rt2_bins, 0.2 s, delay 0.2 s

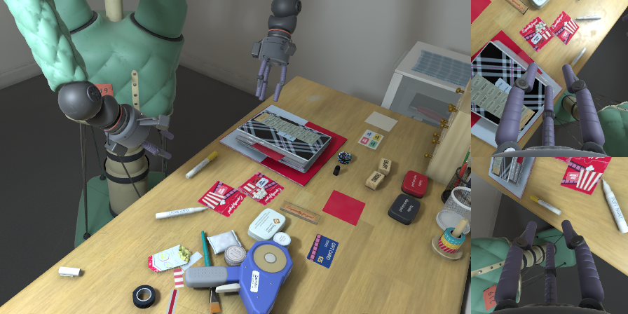R 473 110 887, -30 64 -71, 95 21 -21, 44. L 348 392 948, 56 -27 -78, 30 -82 49, 44. Camera 1225 63 1463, -75 23 -62, 21 97 11

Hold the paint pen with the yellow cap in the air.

0 117 147 111 114 128 140 145 129 120 122 112 144 124 145
